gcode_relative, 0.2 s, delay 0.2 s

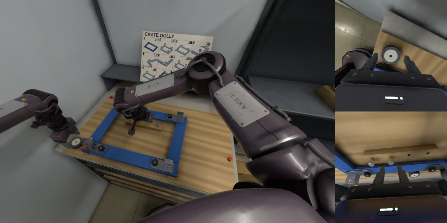R 589 -68 92, 41 -28 -87, 56 83 0, 36. L 613 327 57, 2 6 -100, 96 -28 0, 76. Base. Camera 132 -25 643, 63 -23 -74, -34 -94 0

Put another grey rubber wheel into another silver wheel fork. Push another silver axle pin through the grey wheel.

T1 G91 G1 X0.0 Y-0.9 Z-7.2
T2 G91 G1 X-0.5 Y0.3 Z-10.0 A0.3 B-0.1 C0.0 S75.8
